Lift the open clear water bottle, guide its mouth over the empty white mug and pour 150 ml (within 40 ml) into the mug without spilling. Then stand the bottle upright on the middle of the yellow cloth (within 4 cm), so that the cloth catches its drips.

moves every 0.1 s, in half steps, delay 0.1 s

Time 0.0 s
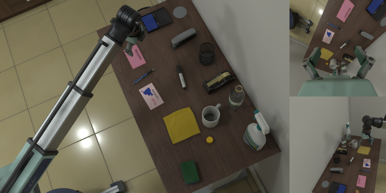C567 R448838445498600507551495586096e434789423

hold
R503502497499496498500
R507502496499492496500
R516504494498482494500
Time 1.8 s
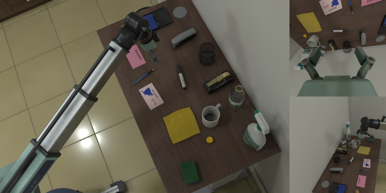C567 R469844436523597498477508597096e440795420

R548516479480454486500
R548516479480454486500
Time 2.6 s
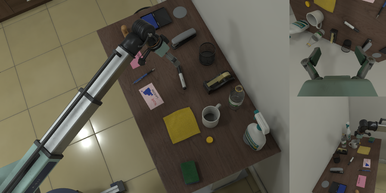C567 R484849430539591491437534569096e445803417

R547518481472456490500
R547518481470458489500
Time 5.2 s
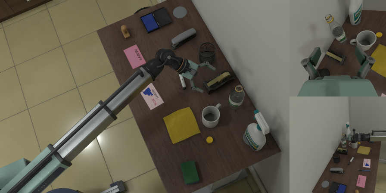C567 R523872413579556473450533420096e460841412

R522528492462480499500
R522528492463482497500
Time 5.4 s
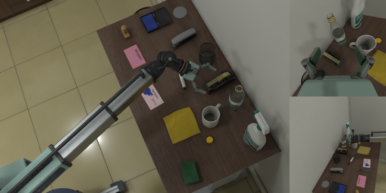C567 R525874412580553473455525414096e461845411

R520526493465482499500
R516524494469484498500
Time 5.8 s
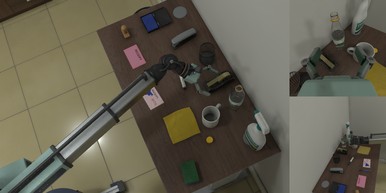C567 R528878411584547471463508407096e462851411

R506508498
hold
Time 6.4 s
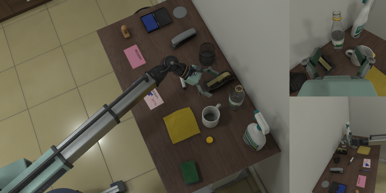C567 R530880411585544470467500406096e463855411

R550526481499500496500
R568536475498500491500
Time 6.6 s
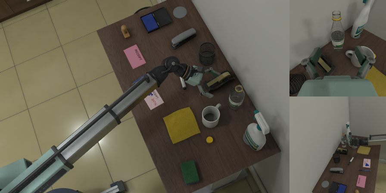C567 R532881410585543470467500406096e464856411

R577542470497500487500
R580546470495500485500
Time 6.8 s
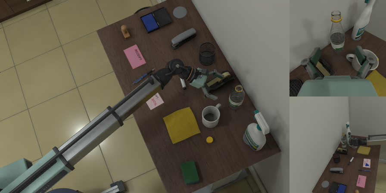C567 R537884408586541470467500406096e468858410

R577544470497498487500
R573542471496498490500
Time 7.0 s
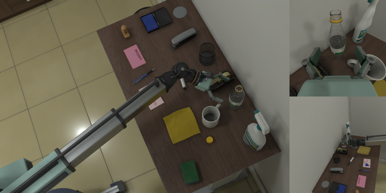C567 R543887406587537469467500406096e473863408

R564538476
R557532480499500498490
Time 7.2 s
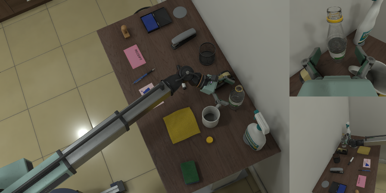C567 R549891403589535469467500406096e478868406

R548528482
R539524484500500500500
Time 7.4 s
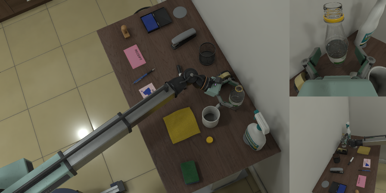C567 R553893402589534469467500406096e482871405

R526516490
R515508493
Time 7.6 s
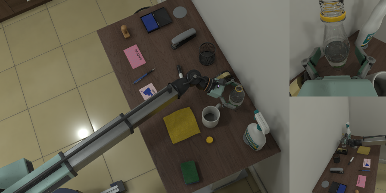C567 R556895401589534469467500406096e485873404

hold
R502500499500500500460
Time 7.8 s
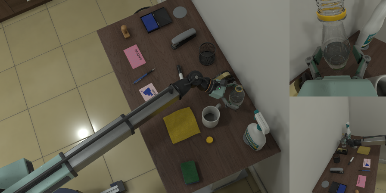C567 R558896400589534469467500406086e487874403

R500500500500500500460
R500500500500500500460
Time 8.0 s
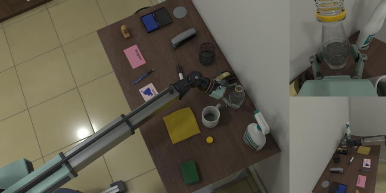C567 R558896400589534469467500405065e487874403

R500502500500500500490
R500502500500500500490
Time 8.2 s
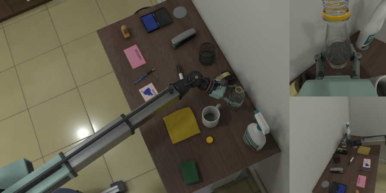C567 R558896400589534469467500405058e487874403

R500502500500500500490
R500502500500500500490
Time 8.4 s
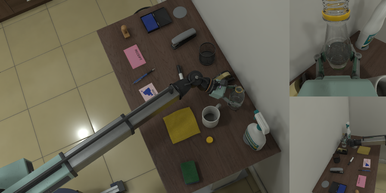C567 R558896400589534469467500405058e487874403

hold
hold
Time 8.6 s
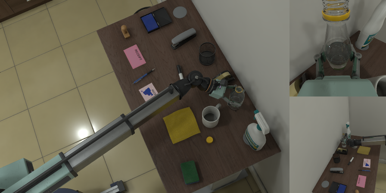C567 R558896400589534469467500405058e487874403

hold
hold
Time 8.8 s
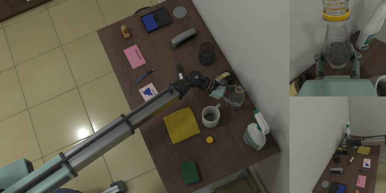C567 R558896400589534469467500405058e487874403

R500486497
R500466497
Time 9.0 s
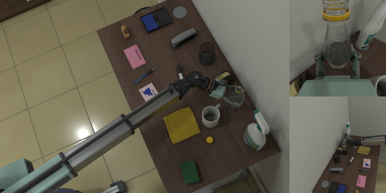C567 R558896400589534469467500405058e487874403

R498436494
R492406491
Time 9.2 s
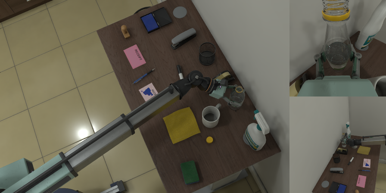C567 R558894400589534469467500405058e487873403

R486386481497496500500
R479374470494490502500
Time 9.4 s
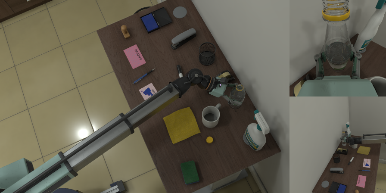C567 R557887399589534469467500405058e487867402

R472380456487482503500
R468392445478474506500
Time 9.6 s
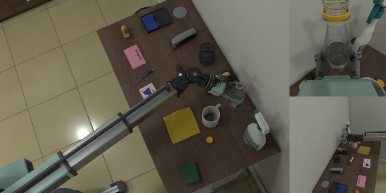C567 R556877397589534471470498405058e485859400

R464418441471470504500
R466442440467470505500
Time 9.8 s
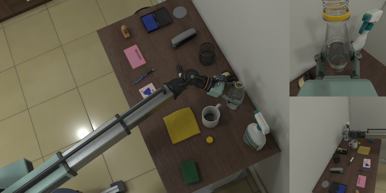C567 R553869393591534475477492403058e482851394

R467466438464470505500
R467484438464470505500
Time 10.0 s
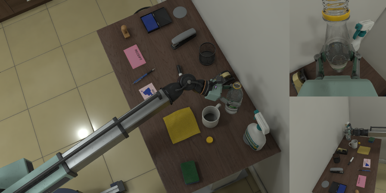C567 R551864388592533480485483403058e478847387

R467500438464470502500
R468514435463470500500
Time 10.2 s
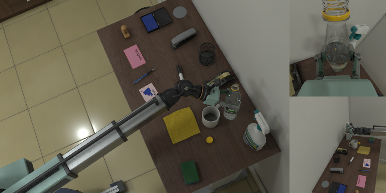C567 R548863383593533484493474404058e475845381

R468528433462472499500
R468538433462472499500
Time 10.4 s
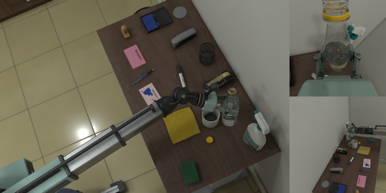C567 R546865378594532488500464407058e471846374

R467550431460474497500
R468560430460476497500
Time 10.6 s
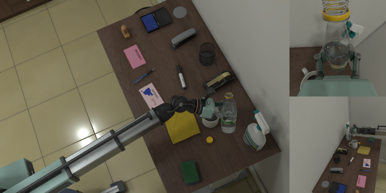C567 R543868373595530492507455411058e468850367

R467572431459478496500
R469578431458482494500
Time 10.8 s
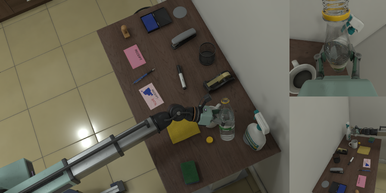C567 R541873368596529495512446417058e465854360

R470584436457486493500
R473582441455492491500
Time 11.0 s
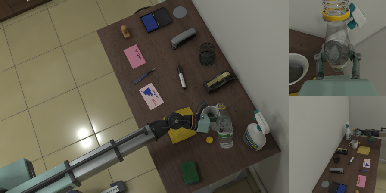C567 R538879362596526497515436424058e462860354

R479574452457496490500
R484560466461498492500
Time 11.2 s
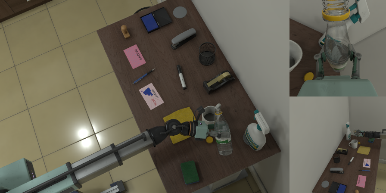C567 R536885358597524496515427433058e459867350

R490542479468500494500
R495526488475500495500
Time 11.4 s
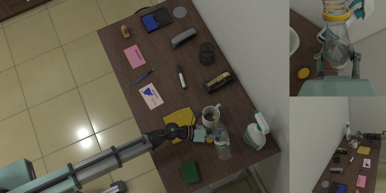C567 R535890355598521495514420441058e458874348

R496512495483500496500
hold
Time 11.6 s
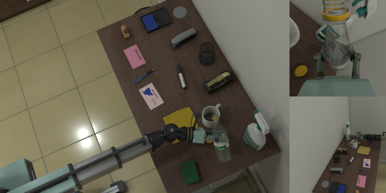C567 R535892354598519493513417446058e457877347

hold
hold
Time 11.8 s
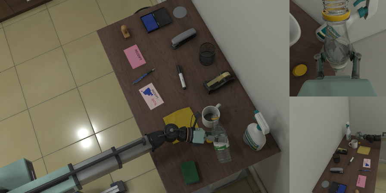C567 R535893354598518493512415448058e457878347

hold
R501504504493500498500
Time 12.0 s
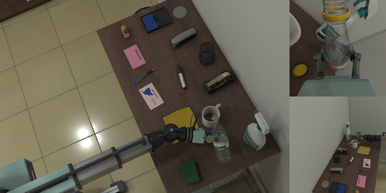C567 R535893354598518493512415448058e457878347

R501508510483500496500
R501512510473500494500
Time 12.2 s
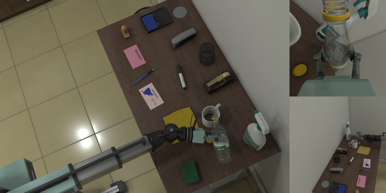C567 R535893354598518493512414450058e457878348

R501510504467500492500
R500506500462500490500
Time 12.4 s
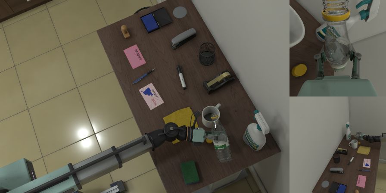C567 R535894355598516491510411456058e457880349

R500502497460500490500
R500496497460500490500
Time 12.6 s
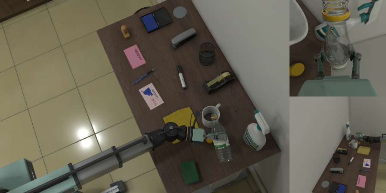C567 R535895355599512490508407465058e457882350

R500492497461500492500
R502488496468500494500
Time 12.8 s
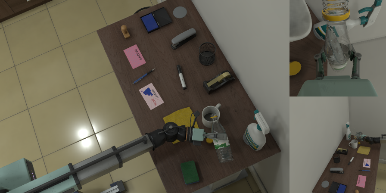C567 R535895355599508489506403475058e457884350

R500486497473500494500
R500486497480500496500
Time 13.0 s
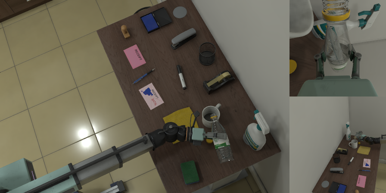C567 R535894355599506488504401484058e457885350

R500488500486500496500
R500490500490500498500
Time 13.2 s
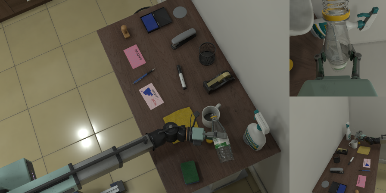C567 R535893355599504488503401489058e457885350

R500492500493500498500
R500492500493500498500
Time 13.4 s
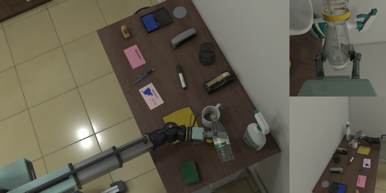C567 R535892355599503488502400492058e457885351

R500494500493500498500
R500494500493500498500
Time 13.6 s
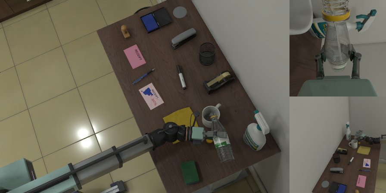C567 R535892355599503488502400493058e457885351

R500494500493500498500
R500492500493500498500
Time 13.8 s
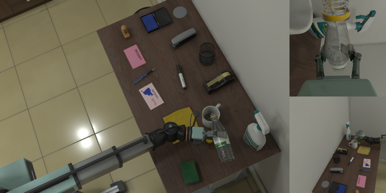C567 R535891355599502488501400495058e457885351

R499492498493500498500
R498492501493500498500
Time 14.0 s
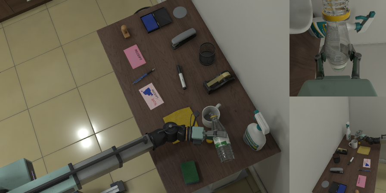C567 R535891355599501488501400497058e457885351

R498494501493500498500
hold
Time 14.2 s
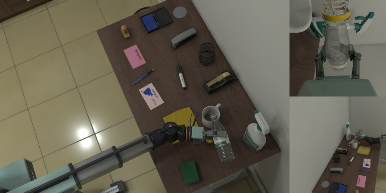C567 R535890355599501488500400498058e457885351

hold
hold
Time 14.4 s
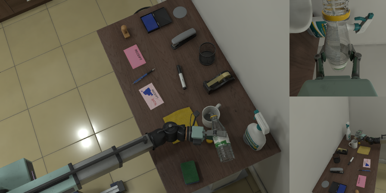C567 R535890355599500488500400500058e457885351

hold
hold
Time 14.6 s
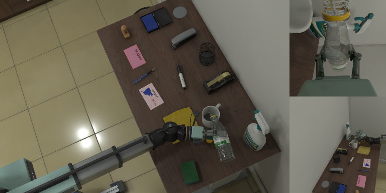C567 R535890355599500488500400500058e457885351

hold
hold
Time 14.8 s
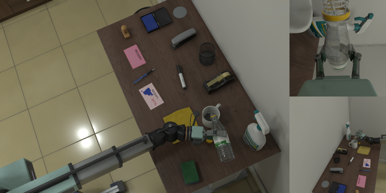C567 R535890355599500488500400500058e457885351

hold
hold
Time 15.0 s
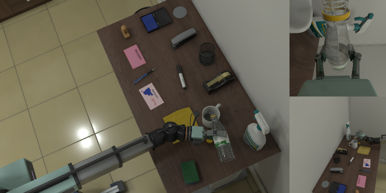C567 R535890355599500488500400500058e457885351

hold
hold
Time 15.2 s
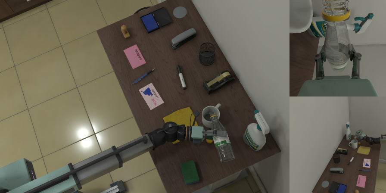C567 R535890355599500488500400500058e457885351

hold
hold
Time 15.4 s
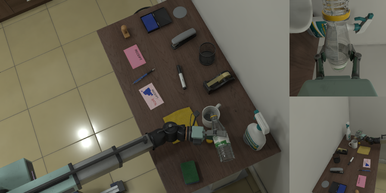C567 R535890355599500488500400500058e457885351

hold
hold
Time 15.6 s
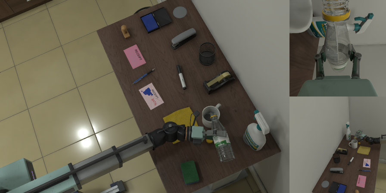C567 R535890355599500488500400500058e457885351

hold
hold
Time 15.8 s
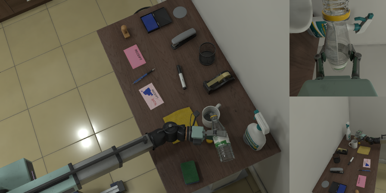C567 R535890355599500488500400500058e457885351

hold
hold
